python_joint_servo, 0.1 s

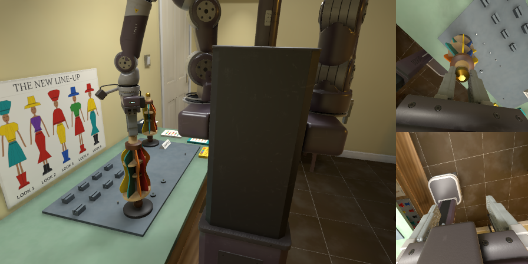R joints 21 -8 49 112 0 27 -21, 303 -279 350, 0 0 -100, 0 -100 0, 94. L joints 114 1 36 126 -1 17 -165, -37 404 337, 0 -1 -100, 78 62 0, 27. Torso joints 883. Base. Camera -712 -6 621, 90 24 -35, 26 -96 2
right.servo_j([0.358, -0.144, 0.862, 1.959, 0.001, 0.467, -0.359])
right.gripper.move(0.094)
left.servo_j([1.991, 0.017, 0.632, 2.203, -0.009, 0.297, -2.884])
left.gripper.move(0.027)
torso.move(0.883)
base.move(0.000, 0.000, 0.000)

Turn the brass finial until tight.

left.servo_j([1.993, 0.019, 0.633, 2.203, -0.004, 0.296, -2.894])
left.gripper.move(0.000)
